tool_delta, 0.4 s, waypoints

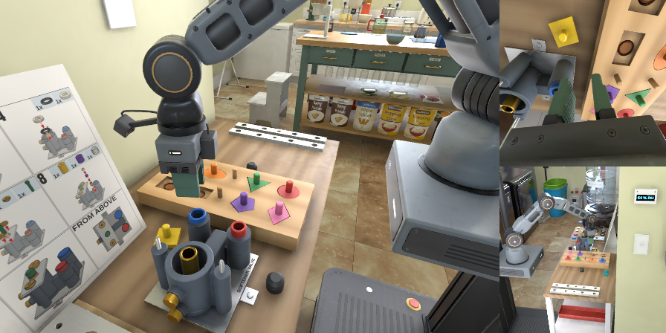R -95 267 361, 0 100 0, 5 0 100, 26. Base. Camera 380, 1 54 84, 100 -2 0

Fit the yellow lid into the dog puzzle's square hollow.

R545478538500501480500 B500500500
